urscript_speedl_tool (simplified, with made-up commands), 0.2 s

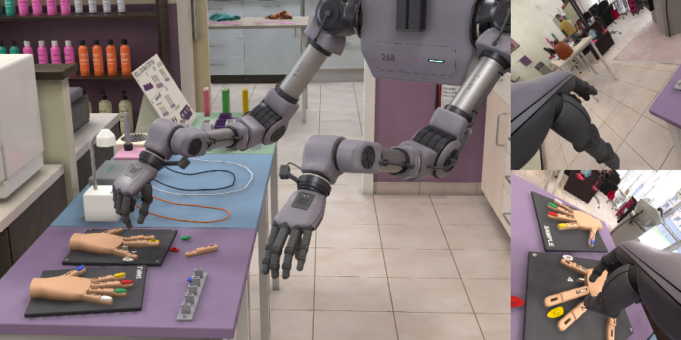R -308 665 1732, -10 99 0, -68 -7 -73, 13, tips 15 27 124, 22 65 125, 5 44 74, -11 40 66, -27 38 60. L 41 599 1329, -11 99 -9, 48 14 87, 96, tips 15 12 123, 26 -105 124, 5 -106 125, -16 -106 122, -40 -102 103. Base. Camera 739, -1 30 95, 100 2 0

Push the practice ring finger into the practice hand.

right: speedl(in_tool([0.000, 0.000, 0.000, 0.00, 0.00, 0.00]), a=5)
right: rq_move(216)
right: set_thumb([0.000, 0.000, 0.000])
right: set_index([0.000, 0.000, 0.000])
right: set_middle([0.000, 0.000, 0.000])
right: set_ring([0.000, 0.000, 0.000])
right: set_little([0.000, 0.000, 0.000])
left: speedl(in_tool([0.000, 0.000, 0.000, 0.00, 0.00, 0.00]), a=5)
left: rq_move(0)
left: set_thumb([0.000, 0.000, 0.000])
left: set_index([0.000, 0.000, 0.000])
left: set_middle([0.000, 0.000, 0.000])
left: set_ring([0.000, 0.000, 0.000])
left: set_little([0.000, 0.000, 0.000])
set_base([0.000, 0.000, 0.00])
